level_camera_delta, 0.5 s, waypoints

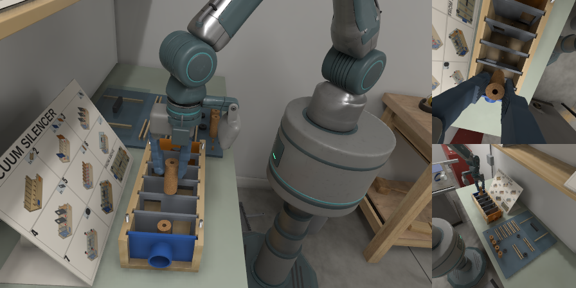R -23 417 469, 0 100 1, 100 0 2, 29. Base. Camera 621, 8 58 81, 99 -14 0

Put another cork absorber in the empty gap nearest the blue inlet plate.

R496568489498500499471 B500500500
